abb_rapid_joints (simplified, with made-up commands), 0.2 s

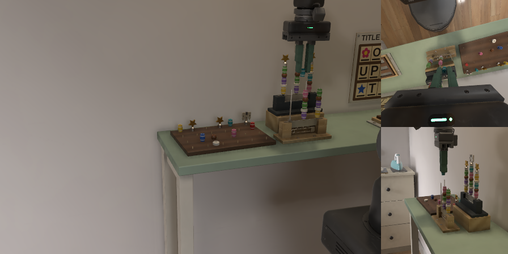R joints -17 14 90 1 76 21, 453 54 1039, 0 1 -100, 8 100 1, 13. Torso joints 387. Camera -578 574 1262, 93 -19 -33, -21 -98 -1
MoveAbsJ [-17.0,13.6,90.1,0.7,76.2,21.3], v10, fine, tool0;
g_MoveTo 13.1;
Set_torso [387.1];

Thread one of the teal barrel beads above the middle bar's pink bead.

MoveAbsJ [-15.3,14.0,91.1,0.2,75.3,12.3], v100, fine, tool0;
g_MoveTo 8.7;
